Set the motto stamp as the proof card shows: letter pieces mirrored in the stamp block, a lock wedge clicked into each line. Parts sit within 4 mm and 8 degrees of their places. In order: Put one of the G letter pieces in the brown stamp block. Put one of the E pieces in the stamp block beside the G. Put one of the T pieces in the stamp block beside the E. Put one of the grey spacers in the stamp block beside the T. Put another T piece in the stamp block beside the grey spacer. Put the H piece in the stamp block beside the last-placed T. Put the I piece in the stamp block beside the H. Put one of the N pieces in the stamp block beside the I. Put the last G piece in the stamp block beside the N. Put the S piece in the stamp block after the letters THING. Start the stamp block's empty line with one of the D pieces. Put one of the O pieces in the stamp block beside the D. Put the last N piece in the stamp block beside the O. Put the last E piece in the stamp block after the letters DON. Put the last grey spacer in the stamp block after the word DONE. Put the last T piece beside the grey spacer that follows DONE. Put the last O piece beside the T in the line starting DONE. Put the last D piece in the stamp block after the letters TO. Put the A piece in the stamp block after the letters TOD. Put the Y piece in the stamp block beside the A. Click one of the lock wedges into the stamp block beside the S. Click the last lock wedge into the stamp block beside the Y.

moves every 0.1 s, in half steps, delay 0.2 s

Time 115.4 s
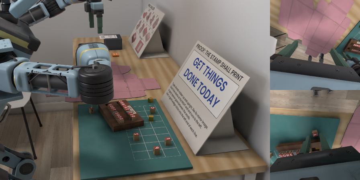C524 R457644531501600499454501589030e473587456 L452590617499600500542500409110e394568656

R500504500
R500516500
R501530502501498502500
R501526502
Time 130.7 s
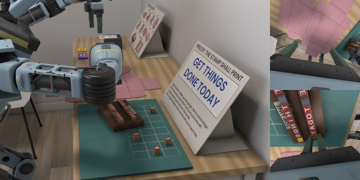C524 R471645538501600501409501459017e474590460 L452590617499600500542500409110e394568656

R500504500
R500500500
R500498500
hold
hold
R500500500
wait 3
R500500500500500500517
hold
hold
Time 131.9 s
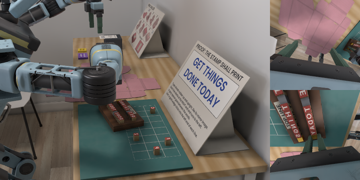C524 R471645538501600501409501459018e474590460 L452590617499600500542500409110e394568656

hold
R500486500
R500462500
R500434496
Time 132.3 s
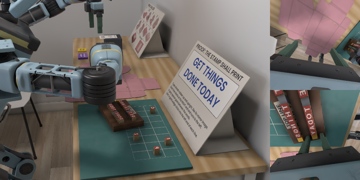C524 R471645538500600501409501459034e474590460 L452590617499600500542500409110e394568656

R502412487e495456489
R503418463e487456468
R506448429
R509478400
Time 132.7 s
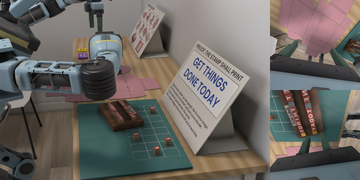C524 R472629536501600501409501459034e473582457 L452590617499600500542500409110e394568656

R511494388
R511500383
R510500382
R512500382
